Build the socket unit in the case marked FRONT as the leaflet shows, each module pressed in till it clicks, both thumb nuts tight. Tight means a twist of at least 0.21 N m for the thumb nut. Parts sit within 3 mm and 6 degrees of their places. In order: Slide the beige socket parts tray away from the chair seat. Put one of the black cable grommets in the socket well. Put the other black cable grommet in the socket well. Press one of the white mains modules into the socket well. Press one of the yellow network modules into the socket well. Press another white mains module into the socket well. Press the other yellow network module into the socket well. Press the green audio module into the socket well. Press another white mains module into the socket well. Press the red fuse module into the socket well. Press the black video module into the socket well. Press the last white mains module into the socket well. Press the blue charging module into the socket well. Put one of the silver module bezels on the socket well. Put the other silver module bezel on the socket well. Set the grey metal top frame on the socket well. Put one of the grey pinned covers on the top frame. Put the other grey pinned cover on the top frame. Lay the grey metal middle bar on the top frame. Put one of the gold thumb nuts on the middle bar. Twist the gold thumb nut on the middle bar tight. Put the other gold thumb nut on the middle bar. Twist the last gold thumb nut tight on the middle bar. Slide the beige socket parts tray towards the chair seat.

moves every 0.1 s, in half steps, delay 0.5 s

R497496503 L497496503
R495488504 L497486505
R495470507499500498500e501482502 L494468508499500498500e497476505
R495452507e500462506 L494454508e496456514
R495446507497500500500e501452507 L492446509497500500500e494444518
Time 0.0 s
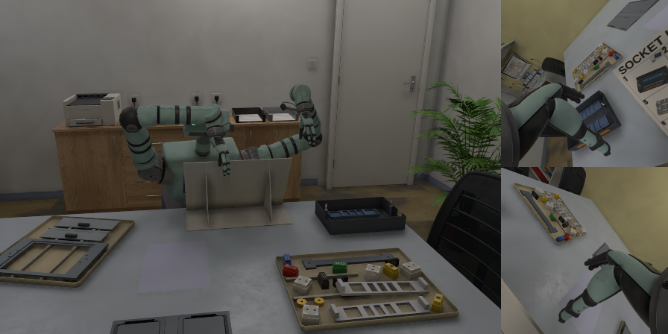C518 R475618612500600500531500405081t513490603i518589604m503590605e393575625 L558606667500600500468500595081t513510603i518411604m503410605e574619730

R497456503e504458505 L497452505e494446518
R500470494502500499500e503464500 L500466497502500499500e496452517
R502490490503500500500e505482493 L501486489503500500500e499470508
R499504493 L499500490e500492500
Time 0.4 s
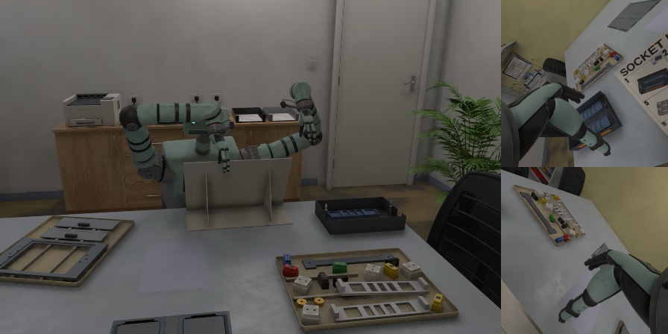C518 R475614613500600500531499405081t513490603i518589604m503590605e392574626 L558602668500600499468501595081t513510603i518411604m503410605e573617730

R497504497
hold
hold
L495492507
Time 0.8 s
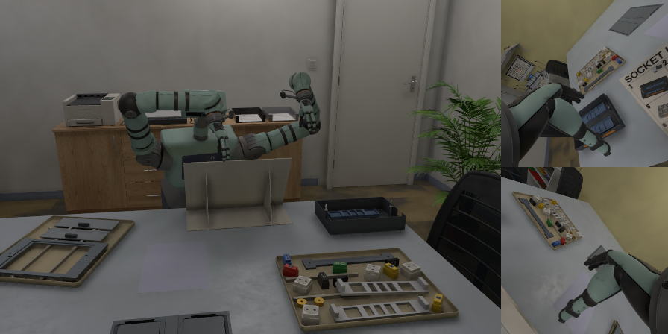C518 R475605613500600499531499405081t513490603i518589604m503590605e392563628 L557594668500600499468501595081t513510603i518411604m503410605e572605735

B499501498
B497505492
B495511484
B492516475
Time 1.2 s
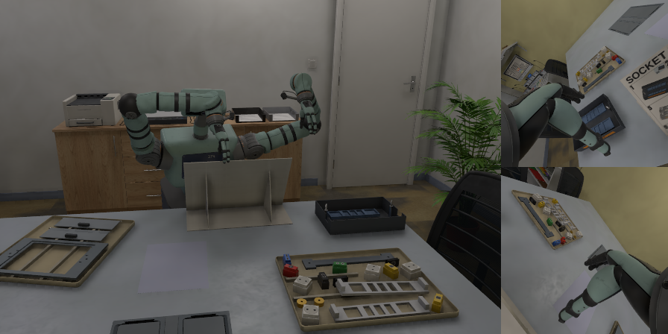C518 R475607612500600500531500405081t513490603i518589604m503590605e393563627 L558595667500600500468500595081t513510603i518411604m503410605e572604735

R502496506500500500500 B490521467
L500496506500500500500 B488526460
R498496501 B485531453
B483535446
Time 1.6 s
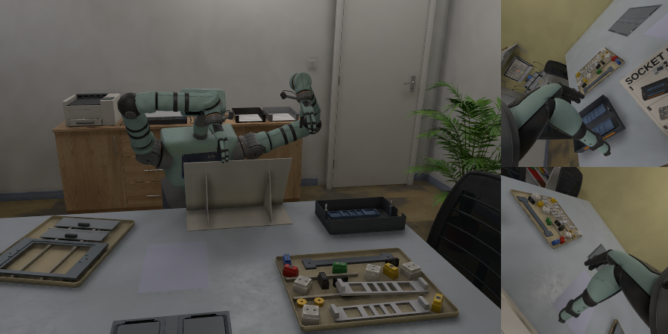C518 R474606612500600500529500404081t513490603i518589604m503590605e392563629 L557594666500600500470500595081t513510603i518411604m503410605e573604734

B483538440
B481542434
L498498501 B480546430
B479549426
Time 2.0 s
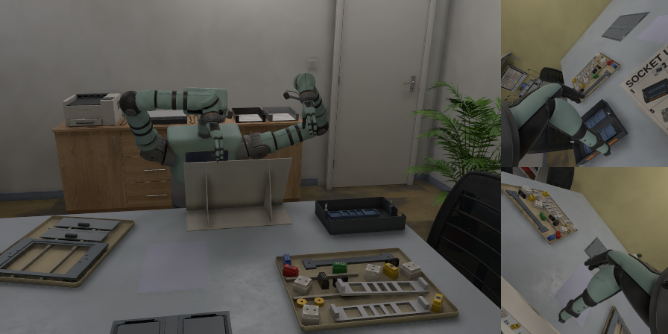C518 R470606617500600500519500402081t513490603i518589604m503590605e390563640 L559594661500600500480500598081t513510603i518411604m503410605e580604728

B478550423
B477552420
B477553419
B477553418
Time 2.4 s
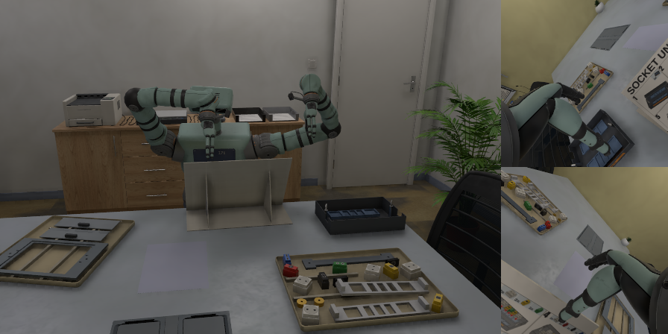C518 R463606625500600500500500400081t513490603i518589604m503590605e389563662 L558594652500600500499500600081t513510603i518411604m503410605e592604714

B477553418
B477553420
B477552422
B478550424
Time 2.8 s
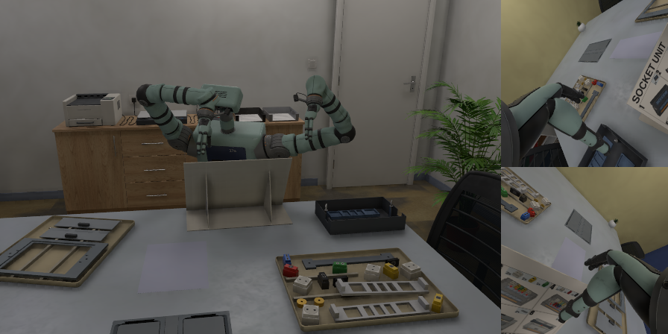C518 R457606637500600500476500403081t513490603i518589604m503590605e394563690 L556594640500600500523500597081t513510603i518411604m503410605e603604693

B480547428
B481544432
B482540437
B483537443
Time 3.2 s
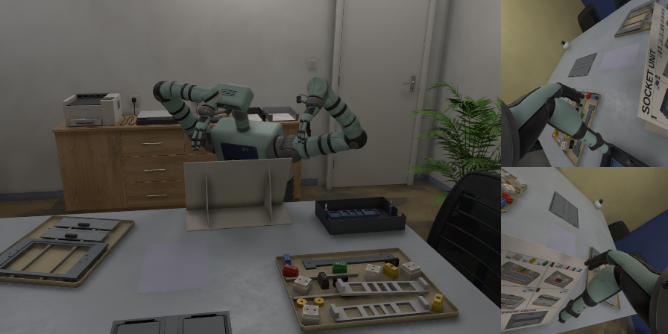C518 R454606650500600500453500412081t513490603i518589604m503590605e406563717 L551594629500600500546500589081t513510603i518411604m503410605e609604668

B484533449
B486528456
B489523464
B491519471
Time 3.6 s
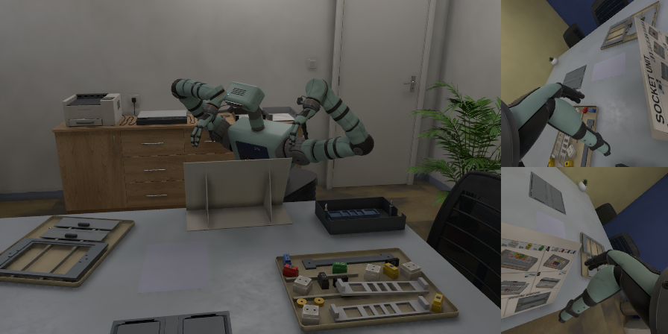C518 R454606662500600500435500424081t513490603i518589604m503590605e421563739 L544595621500600500565500576081t513510603i518411604m503410605e609604646

B494514479
B496508487
hold
hold
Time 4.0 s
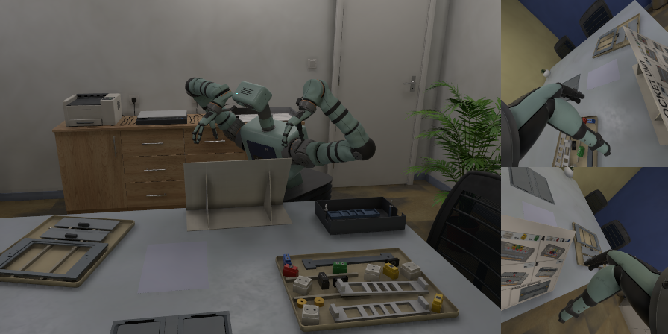C518 R456606671500600500424500434081t513490603i518589604m503590605e436563752 L539594616500600500575500566081t513510603i518411604m503410605e606604630

hold
hold
hold
hold
